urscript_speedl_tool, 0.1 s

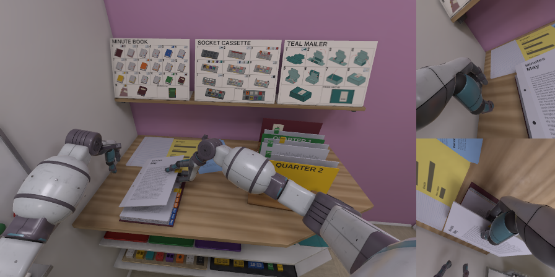R -179 613 632, -97 22 9, 21 98 -7, 0, tips 22 47 153, 34 64 154, 9 65 154. L -430 578 648, -1 100 6, 25 6 -97, 52, tips 21 -22 153, 30 -94 154, 6 -94 154. Base. Head -26 34. Camera 735, 0 56 83, 100 0 0

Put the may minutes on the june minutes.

speedl(in_tool([-0.005, 0.036, 0.047, -0.04, -0.01, -0.01]), a=5) # right
rq_move(255) # right
set_thumb([0.000, 0.000, 0.000]) # right
set_index([0.000, 0.000, 0.000]) # right
set_middle([0.000, 0.000, 0.000]) # right
speedl(in_tool([0.000, 0.000, 0.000, 0.00, 0.00, 0.00]), a=5) # left
rq_move(144) # left
set_thumb([0.000, 0.000, 0.000]) # left
set_index([0.000, 0.000, 0.000]) # left
set_middle([0.000, 0.000, 0.000]) # left
set_base([0.000, 0.000, 0.00])
set_head([0.00, 0.00])
